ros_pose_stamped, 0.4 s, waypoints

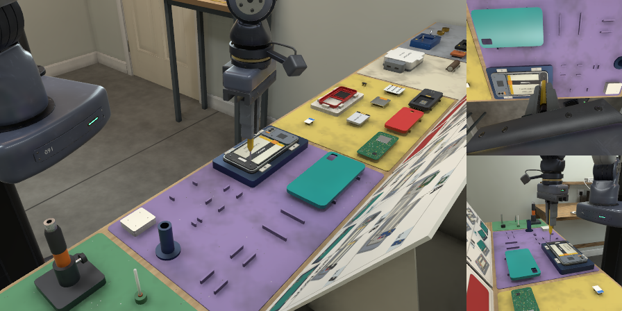R 503 115 103, 0 -1 -100, -7 -100 1, 11. Base. Camera 713 -456 449, -33 77 -55, 92 38 -1
pose: {position: {x: 0.5034, y: 0.1153, z: 0.1032}, orientation: {x: 0.999, y: -0.033, z: -0.001, w: 0.003}}
gripper: {position: 0.0112}
base: {forward: 0.0000, left: 0.0000, turn_left: 0.000}

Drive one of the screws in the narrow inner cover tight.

pose: {position: {x: 0.5034, y: 0.1152, z: 0.1009}, orientation: {x: 0.999, y: -0.033, z: 0.000, w: 0.003}}
gripper: {position: 0.0002}
base: {forward: -0.0001, left: -0.0002, turn_left: 0.000}
